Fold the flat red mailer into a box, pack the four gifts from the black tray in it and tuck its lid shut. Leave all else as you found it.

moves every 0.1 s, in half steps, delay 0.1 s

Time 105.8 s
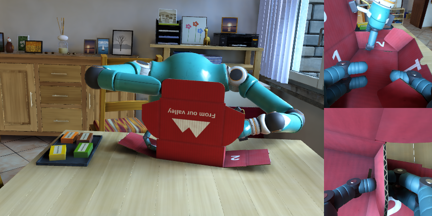C515 R497605500484591463401484505000t500490628i512507630m488505631e436548546 L545591509404527506509509599030t500525630i512478631m488478631e645590564

R505510487501500502500 L504504495492502503500t500497499
R508510480501502502500 L504504495492502503500t500497499
R508510477 L505502494492504503500
R510510476 L505502494492504503500
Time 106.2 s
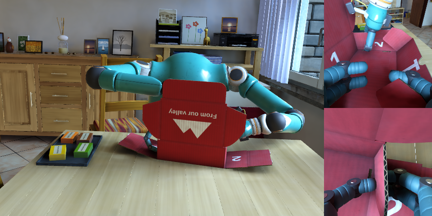C515 R498605497483591463401484506000t500490628i512507630m488505631e439548545 L545591508404527506510512599028t500523629i512478631m488478631e644590564

R510510476501502502500 L505500494492504503500t500498500
R510510476 L504498495494504502500t500499500
R510512476503502500500 L504498495493502500500
R509512479 L505498497493502500500
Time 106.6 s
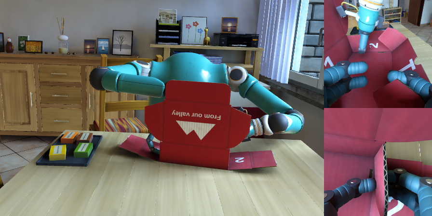C515 R500605493483591463402484507000t500490628i512507630m488505631e442549543 L547591507404526508513516598027t500522629i512478631m488478631e643591563

R508510484 L505498497t500501500
R505510489502500503500 L503500498498502501500
Lt500501501
R500510500501500502500
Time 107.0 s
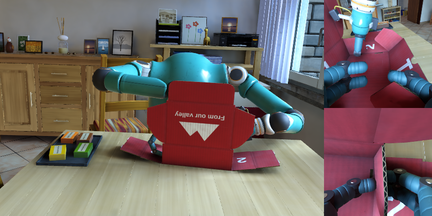C515 R502605489482591464402484508000t500490628i512507630m488505631e445549542 L547590506404526508514519597028t500523629i512478631m488478631e643590563

Lt500501501
Lt500501500
hold
L499502498
